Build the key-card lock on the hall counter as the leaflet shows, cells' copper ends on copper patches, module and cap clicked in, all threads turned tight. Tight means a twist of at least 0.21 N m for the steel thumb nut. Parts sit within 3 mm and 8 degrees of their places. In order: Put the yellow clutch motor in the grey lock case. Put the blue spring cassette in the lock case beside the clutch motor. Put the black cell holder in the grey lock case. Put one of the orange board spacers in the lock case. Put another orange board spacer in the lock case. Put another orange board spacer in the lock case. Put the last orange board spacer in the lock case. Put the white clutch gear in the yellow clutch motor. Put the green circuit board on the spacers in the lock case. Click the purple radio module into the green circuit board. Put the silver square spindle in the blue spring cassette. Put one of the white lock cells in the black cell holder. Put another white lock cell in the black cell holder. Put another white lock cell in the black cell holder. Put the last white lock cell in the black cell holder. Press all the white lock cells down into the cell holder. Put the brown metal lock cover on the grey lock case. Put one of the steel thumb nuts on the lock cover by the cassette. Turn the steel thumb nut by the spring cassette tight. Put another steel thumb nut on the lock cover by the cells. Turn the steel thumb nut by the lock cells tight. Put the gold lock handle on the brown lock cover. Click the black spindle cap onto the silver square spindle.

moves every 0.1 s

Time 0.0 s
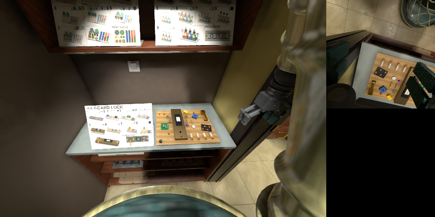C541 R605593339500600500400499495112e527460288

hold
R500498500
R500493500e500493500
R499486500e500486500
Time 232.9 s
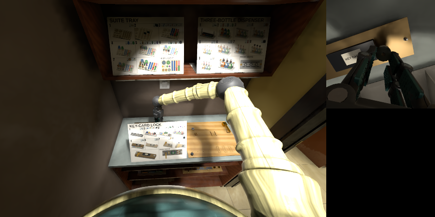C541 R487684421501600500586499449026e579567367

R439494492500488501500e456506507
R439494493500489501500e454504505
R440495492500489500500e453505503
R440494492501489500500e452508502
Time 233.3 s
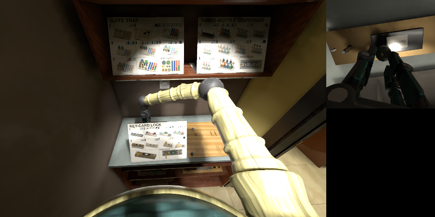C541 R463682418500600499593499463026e559570370

R440496492501490500500e453508499
R445504493501491501500e454512498
R452513494500491501500e456519497
R471522496500494500500e470520497
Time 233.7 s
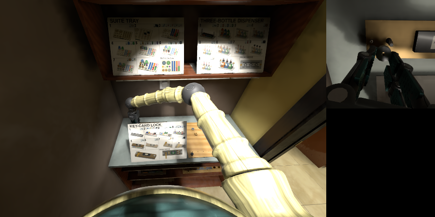C541 R438685414500600499598499479026e538576369

R488523498
R498514500
hold
hold
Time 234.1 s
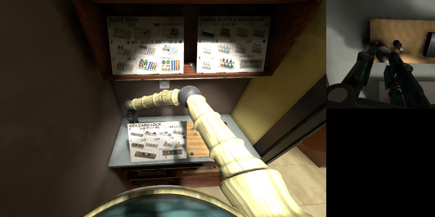C541 R436690414500600499598500479026e534580368

hold
R500500500
R499500501
R497500502
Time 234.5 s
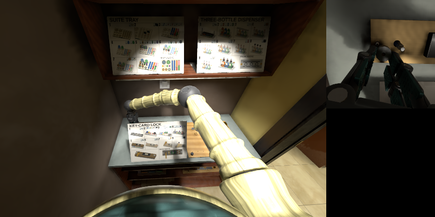C541 R436690415500600499598500479026e533580368

R496500503
R496501503
R496501503
R496501503501500500500
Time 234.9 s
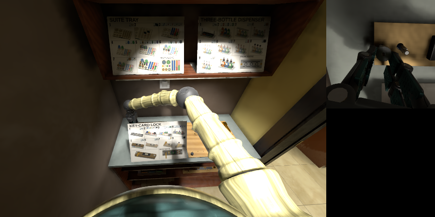C541 R434690416500600499598500479026e531581368

R496500503
R496500503
R498502502
R499505500
